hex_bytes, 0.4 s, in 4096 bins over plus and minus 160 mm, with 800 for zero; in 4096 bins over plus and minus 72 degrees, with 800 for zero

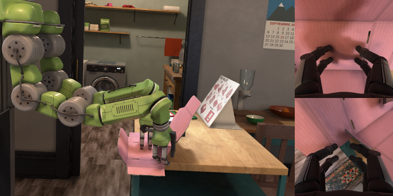R 101 470 1285, 19 91 37, 39 -42 82, 30, tips 18 -23 147, 18 23 146, -18 22 146, -18 -23 147. L 24 497 1517, 1 100 0, -3 0 100, 59, tips 18 37 147, 18 -38 146, -18 -38 146, -18 38 146. Base. Camera 1364, 1 18 98, 100 -6 0

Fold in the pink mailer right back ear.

A3596D84F8DF84F72CC428008008008007F680C8008008008008008008048027FD80080080089580080080080080D808800800800800800800800800800
